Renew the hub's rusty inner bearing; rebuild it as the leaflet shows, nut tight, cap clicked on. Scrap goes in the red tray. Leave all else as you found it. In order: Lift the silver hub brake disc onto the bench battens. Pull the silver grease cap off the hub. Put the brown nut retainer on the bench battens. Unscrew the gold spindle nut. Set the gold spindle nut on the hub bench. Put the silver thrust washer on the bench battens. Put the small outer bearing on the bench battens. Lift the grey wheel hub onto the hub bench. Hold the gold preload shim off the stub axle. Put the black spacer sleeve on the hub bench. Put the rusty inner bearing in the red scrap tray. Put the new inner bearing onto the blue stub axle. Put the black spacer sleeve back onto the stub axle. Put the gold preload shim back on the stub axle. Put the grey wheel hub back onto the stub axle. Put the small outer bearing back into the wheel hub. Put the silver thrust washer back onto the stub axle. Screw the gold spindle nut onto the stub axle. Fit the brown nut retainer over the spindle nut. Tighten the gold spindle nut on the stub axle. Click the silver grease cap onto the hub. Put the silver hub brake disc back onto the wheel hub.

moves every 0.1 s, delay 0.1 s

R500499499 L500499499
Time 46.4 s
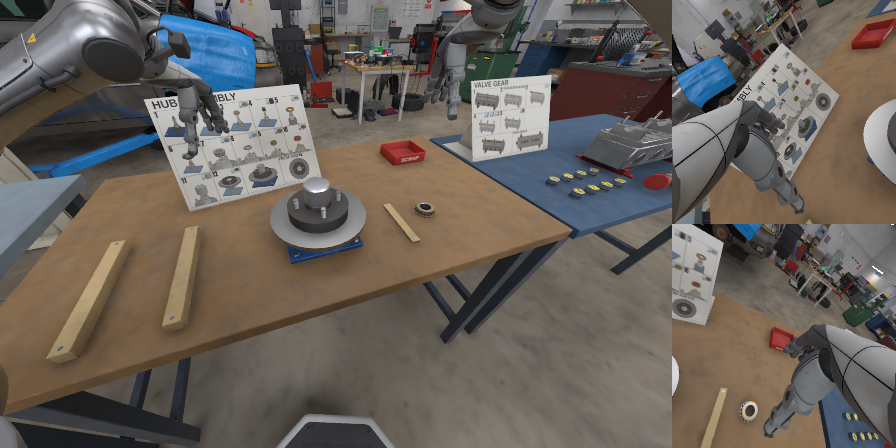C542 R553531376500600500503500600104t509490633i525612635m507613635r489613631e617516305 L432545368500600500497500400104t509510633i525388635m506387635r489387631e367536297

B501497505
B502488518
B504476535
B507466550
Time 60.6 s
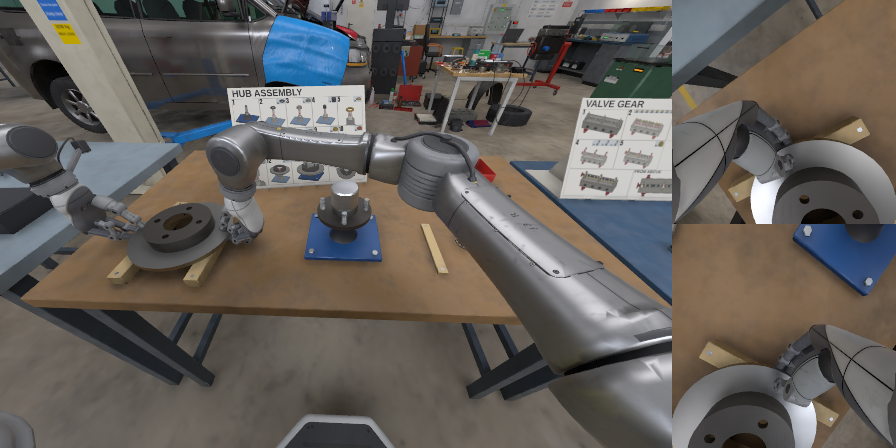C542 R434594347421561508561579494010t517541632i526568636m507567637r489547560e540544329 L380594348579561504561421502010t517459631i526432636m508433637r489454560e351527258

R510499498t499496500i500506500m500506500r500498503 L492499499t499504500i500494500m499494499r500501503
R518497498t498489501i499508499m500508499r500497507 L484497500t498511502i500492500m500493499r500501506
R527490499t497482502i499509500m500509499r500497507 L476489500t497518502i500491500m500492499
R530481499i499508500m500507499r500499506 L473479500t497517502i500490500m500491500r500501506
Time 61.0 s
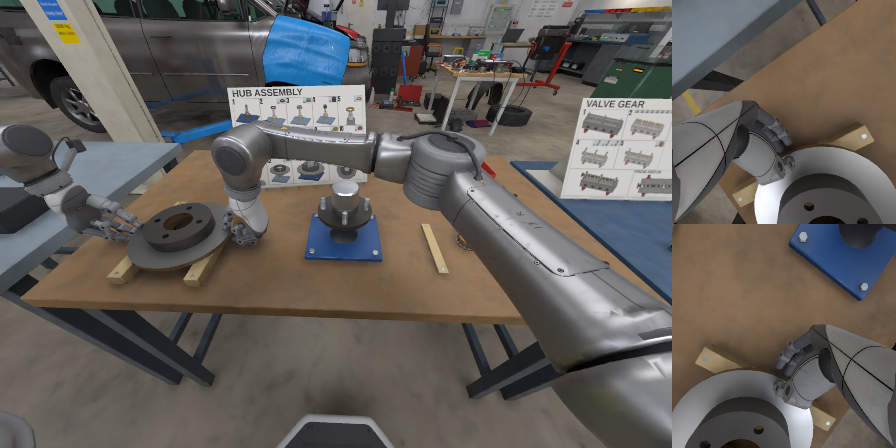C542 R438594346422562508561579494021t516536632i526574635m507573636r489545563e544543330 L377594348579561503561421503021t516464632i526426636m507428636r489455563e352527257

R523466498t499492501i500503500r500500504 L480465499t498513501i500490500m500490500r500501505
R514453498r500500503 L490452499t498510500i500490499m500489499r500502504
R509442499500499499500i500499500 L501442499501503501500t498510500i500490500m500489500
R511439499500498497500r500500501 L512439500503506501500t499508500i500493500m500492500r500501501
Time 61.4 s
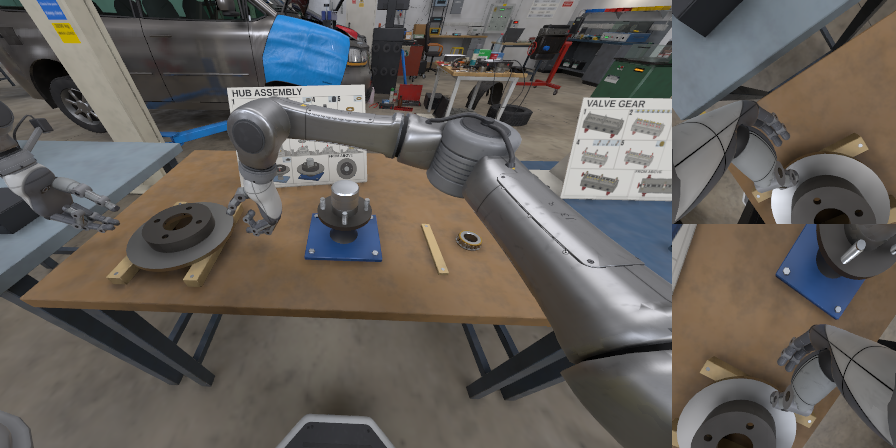C542 R447584346421561508561579494042t514522634i526581635m507579635r489544569e553536330 L368583348579562504561421503049t513481634i526415636m507417636r489456569e352525256

R523441500502495495500 L529444501506512503500i500497500m500496500
R536448500503492492500 L544454501508519504500
R549461501504489489500 L554469502510523505500i500501500
R557473501505487487500 L558482502511525505500
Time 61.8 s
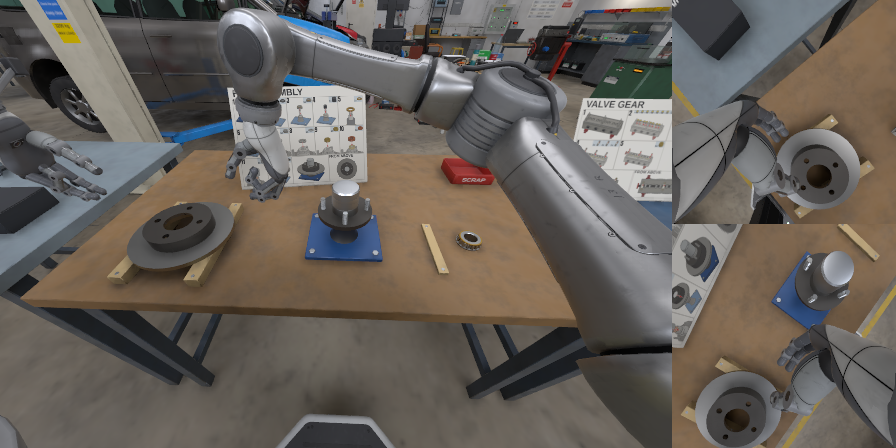C542 R456557347426567504567574500041t514522634i526580635m507580635r489544571e557521328 L378558349576565496564424486066t512490634i526407635m507408635r489457571e353522258

R561485501506486486500 L558491502512525505500
R562493501506485485500e537481490 L558495501512526505500e505499515
R563497501505485484500e538478486 L559498501512526505500
R564498500505485484500e539472480 L559498500512525504500
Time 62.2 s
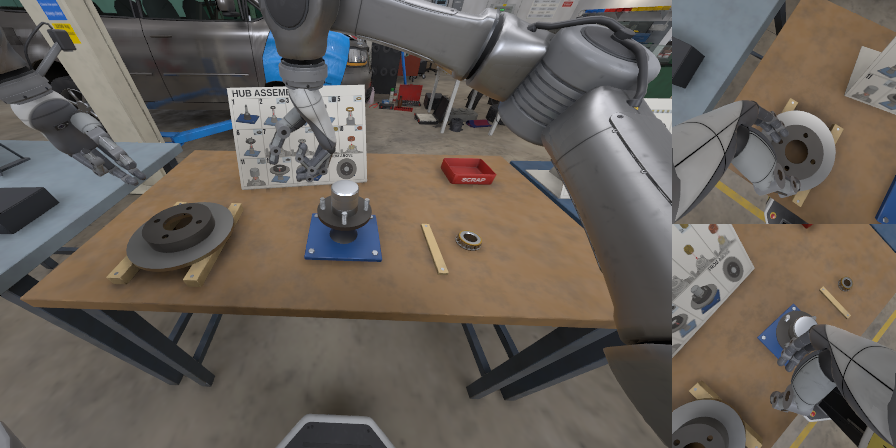C542 R481550347439579497577560520041t514522634i526580635m507580635r489544571e572513324 L401554349566573481559435452066t512490634i526408636m507408635r489457571e354521263

R565499500506485484500e539472476 L559498500512525504500
R564499500506485484500e538474474 L558498500512525505500
R564499500505486484500e537482476 L559498500513525505500
R564499500505486484500e537490477 L559498500512525504500
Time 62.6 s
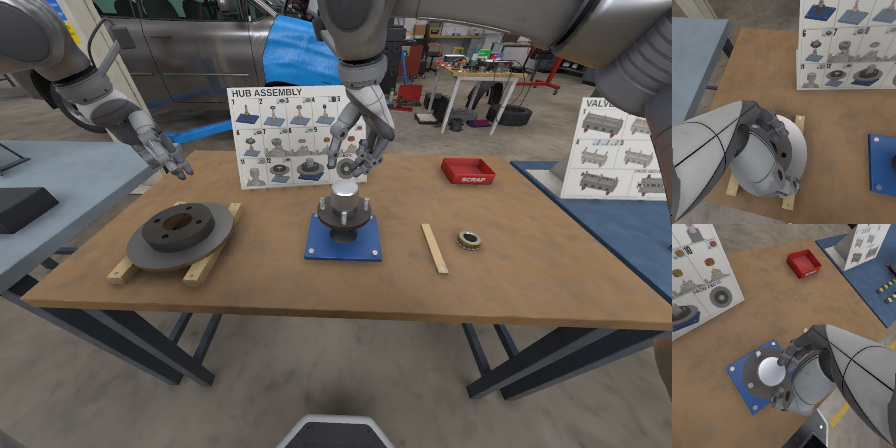C542 R508550347459591493582540542041t514522634i526580635m507580635r489544571e589501314 L425554350550582473540450423066t512490634i526408636m507408635r489457571e357522273

R564500500506485484500e537488472 L559499500512525505500
R564500500506485485500e537488469 L559499500512525505500
R563498499506486485500e537493469 L559498499512525505500
R560499498505487485500e536500472 L559498498512525505500
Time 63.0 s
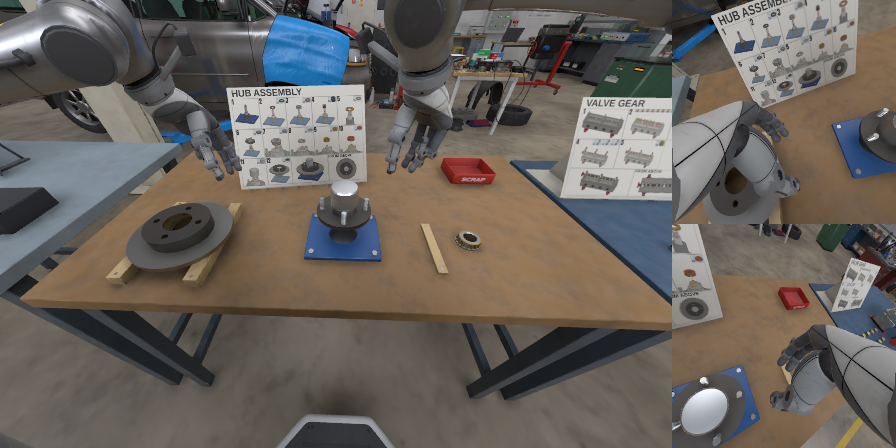C542 R535550348481598495577519561041t514522634i526580635m507580635r489544571e605496302 L448554350533590472511467406066t512490634i526408636m507408635r489457571e364524288

R549499499504489487500e529503477 L559499498512525504500
R537500499503492491500e522503481 L558499499512525504500
R520500499502495495500 L557499499512525505500
L557499498512524505500
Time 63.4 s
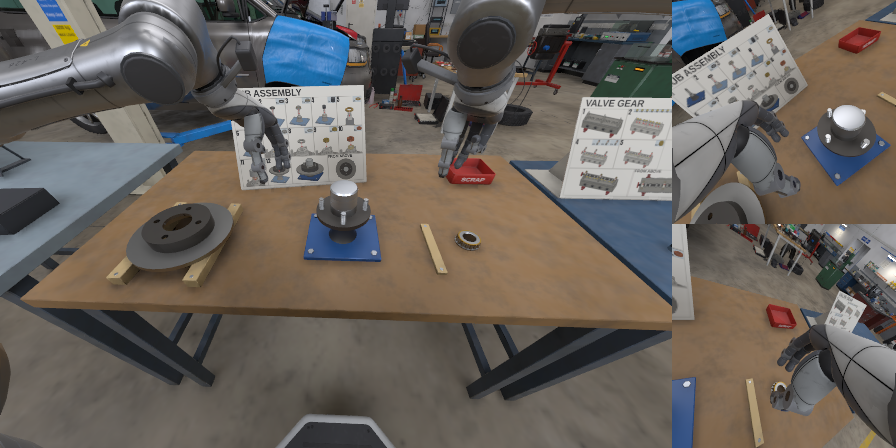C542 R556550348498600499567502574041t514522634i526580635m507580635r489544571e618496291 L472554351516596479477483404066t512490634i526408636m507408635r489457571e377525305

L557500498512525504500
L555502498512524504500
L546510498510520504500
L535520498508515503500
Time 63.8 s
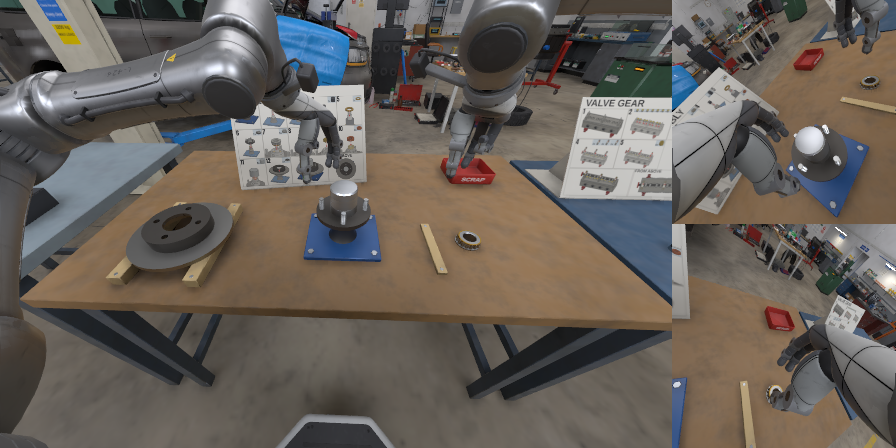C542 R558550348500600500566500575041t514522634i526580635m507580635r489544571e619496290 L495554351503600493445496416066t512490634i526408636m507408635r489457571e394526318

L519532498505509501500
L505537499
L498526499
L498510499
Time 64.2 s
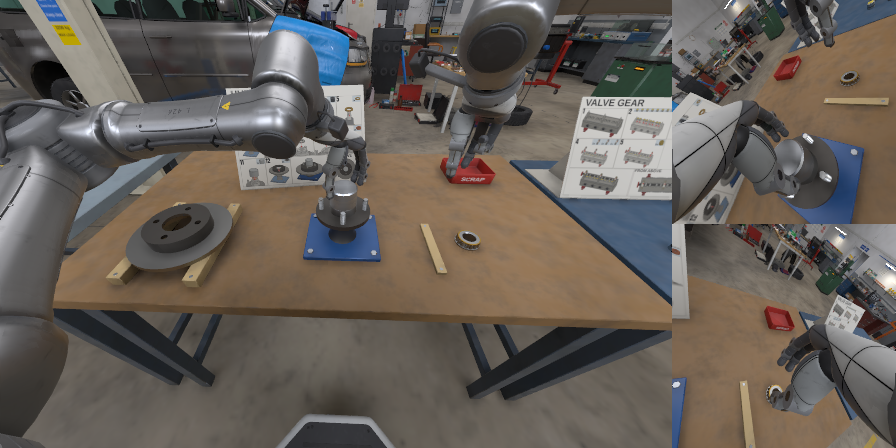C542 R558550348500600500566500575041t514522634i526580635m507580635r489544571e618496290 L505564351499600500433499426066t512490634i526408636m507408635r489457571e401534324

hold
hold
R500499499 Lt500499500i500501500m500502500
Lt501496500i500504500m500505500
